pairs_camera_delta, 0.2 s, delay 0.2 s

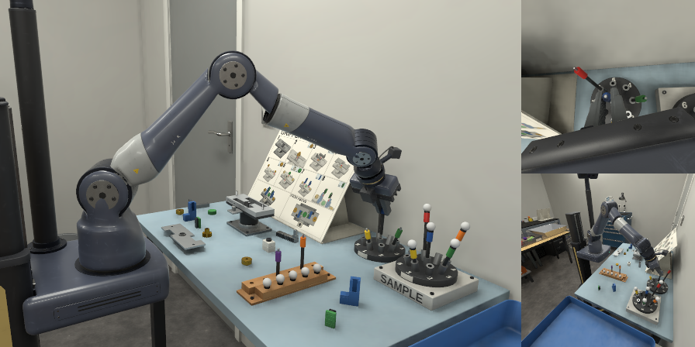R 320 93 1143, 40 68 62, 72 19 -67, 12. Base. Camera 480, 2 -97 -24

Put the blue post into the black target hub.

position x=-1 y=+7 z=+3 rotation rx=+0.0 ry=+0.1 rz=-0.4 grip=-12 | base forward=+0 left=+0 turn_left=+0.0
